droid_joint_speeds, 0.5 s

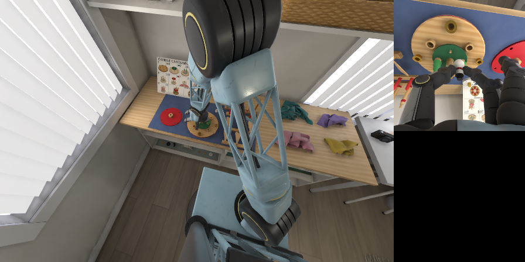R joints -53 33 -15 127 -30 2 -22, 540 351 128, 34 9 -94, -7 99 7, 11, tips 0 -19 175, 30 95 176, 0 16 177, -30 101 174. Torso joints 525. Base. Camera 5 220 900, 49 13 -86, 26 -96 0

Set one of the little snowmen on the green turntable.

[-0.06, 0.11, -0.11, 0.05, 0.04, -0.13, 0.05, 1.00, 0.000, 0.000, 0.000, 0.000, 0.000, 0.000, 0.000, 0.000, 0.000, 0.000, 0.000, 0.000, 0.000, 0.000, 0.000, 0.000]
